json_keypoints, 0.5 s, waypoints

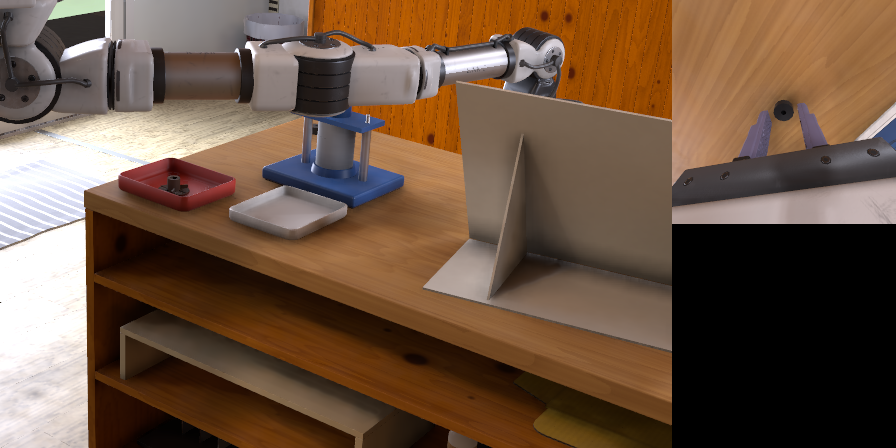R 949 -60 28, -1 1 -100, -18 -98 -1, 35. Base. Camera -37 -1320 608, 44 81 -38, 89 -45 7
{"arm": {"points": [950.2, -61.3, 148.2, 954.4, -32.8, 28.4, 944.6, -87.2, 27.9]}, "base": [0.0, 0.0, 0.000]}

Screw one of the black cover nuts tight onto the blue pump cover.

{"arm": {"points": [951.0, -61.2, 134.9, 953.4, -44.1, 15.0, 947.5, -75.8, 14.7]}, "base": [-0.1, -0.4, 0.000]}
